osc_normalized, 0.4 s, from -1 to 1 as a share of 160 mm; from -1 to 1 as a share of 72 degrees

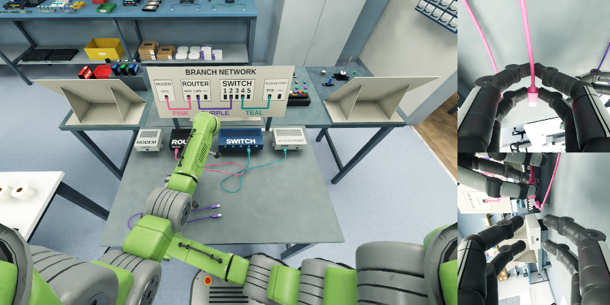R 467 220 91, 97 14 -18, -18 1 -98, 22, tips 18 -19 147, 18 19 147, -18 19 146, -18 -19 146. L 533 158 79, -14 32 -94, -98 9 18, 0, tips 18 4 145, 18 -5 145, -18 -13 146, -18 11 146. Base. Head 0 54. Camera 107 1 786, 59 0 -81, 0 -100 0

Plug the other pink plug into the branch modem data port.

[-0.175, -0.419, 0.004, -0.058, 0.200, 0.182, 0.64, 0.000, 0.000, 0.000, 0.000, 0.000, 0.000, 0.000, 0.000, 0.000, 0.000, 0.000, 0.000, 0.062, 0.373, 0.001, -0.085, 0.003, -0.280, 1.00, 0.000, 0.000, 0.000, 0.000, 0.000, 0.000, 0.000, 0.000, 0.000, 0.000, 0.000, 0.000, 0.000, 0.000, 0.000, 0.000, 0.000]
